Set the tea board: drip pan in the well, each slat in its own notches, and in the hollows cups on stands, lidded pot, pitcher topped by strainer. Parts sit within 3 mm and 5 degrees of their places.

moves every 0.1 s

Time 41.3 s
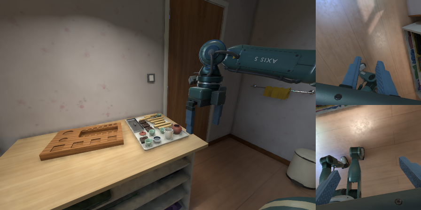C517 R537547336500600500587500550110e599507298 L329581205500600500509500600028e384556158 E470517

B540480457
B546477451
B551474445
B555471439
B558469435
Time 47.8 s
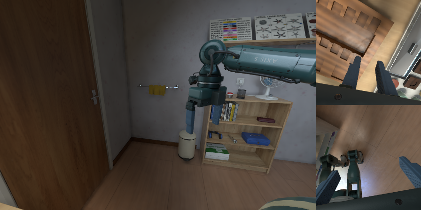C517 R537547336500600499587500550110e600507298 L329581205500600500509500600028e383556161 E470517

B504498495
B505498495
B505498495
B505498495
B505498495
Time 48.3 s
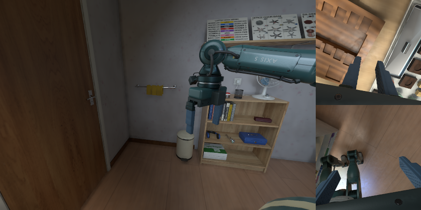C517 R537547336500600499587500550110e600507298 L329581205500600500509500600028e383556161 E470517

B505498495
B505497495
B505497495
B505498494
B505498494
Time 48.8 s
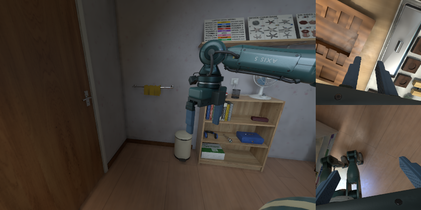C517 R537547336500600499587500550110e600507298 L329581205500600500509500600028e383556161 E470517

B505498495
B505498495
B504498495
B504498495
B505498495
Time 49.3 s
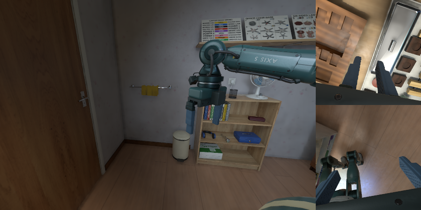C517 R537547336500600499587500550110e600507299 L329581205500600500509500600028e383556162 E470517

B505498495
B504498496
B504498496
B504498496
B503498496
